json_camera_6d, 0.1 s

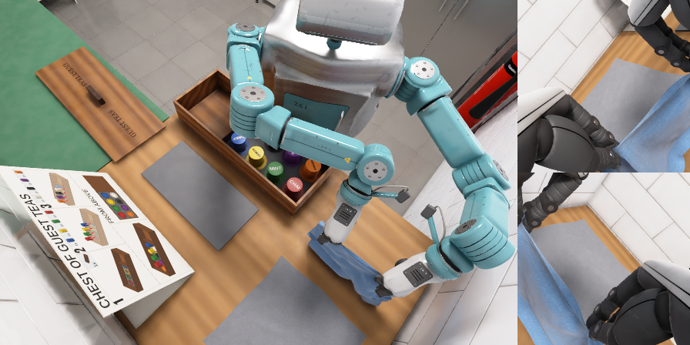R 175 152 704, -3 43 90, -56 74 -37, 0, tips 14 43 123, 21 50 125, 2 48 124. L 277 242 652, -3 44 90, 84 -47 26, 0, tips 15 -42 125, 23 -51 126, 5 -49 125. Base. Camera 844, 3 -43 -90
{"right": {"position": [0.175, 0.152, 0.704], "rotation": [0.825, 0.520, -0.221, -0.565, 0.738, -0.370], "gripper": 0.000, "thumb": [0.014, 0.043, 0.123], "index": [0.021, 0.050, 0.125], "middle": [0.002, 0.048, 0.124]}, "left": {"position": [0.277, 0.242, 0.652], "rotation": [-0.535, -0.767, 0.354, 0.844, -0.470, 0.258], "gripper": 0.000, "thumb": [0.015, -0.042, 0.125], "index": [0.023, -0.051, 0.126], "middle": [0.005, -0.049, 0.125]}, "base": [0.000, 0.000, 0.000]}

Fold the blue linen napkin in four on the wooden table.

{"right": {"position": [0.180, 0.152, 0.718], "rotation": [0.824, 0.524, -0.214, -0.565, 0.737, -0.371], "gripper": 0.000, "thumb": [0.020, 0.076, 0.104], "index": [0.018, 0.026, 0.112], "middle": [0.005, 0.039, 0.118]}, "left": {"position": [0.280, 0.242, 0.659], "rotation": [-0.452, -0.809, 0.377, 0.891, -0.394, 0.223], "gripper": 0.000, "thumb": [0.020, -0.083, 0.102], "index": [0.017, -0.022, 0.110], "middle": [0.005, -0.036, 0.117]}, "base": [0.000, 0.000, 0.000]}
